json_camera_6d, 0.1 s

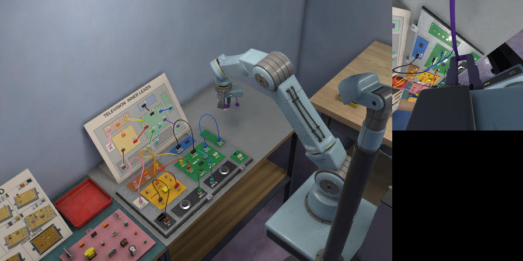R 111 -104 1702, 6 69 73, 99 -10 2, 15. Base. Camera 1343, -7 -70 -71
{"arm": {"position": [0.111, -0.104, 1.702], "rotation": [-0.085, -0.721, 0.688, 0.995, -0.101, 0.017], "gripper": 0.015}, "base": [0.000, 0.000, 0.000]}

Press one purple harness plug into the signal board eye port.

{"arm": {"position": [0.101, -0.051, 1.694], "rotation": [-0.379, -0.726, 0.574, 0.925, -0.304, 0.226], "gripper": 0.000}, "base": [0.000, 0.000, 0.000]}
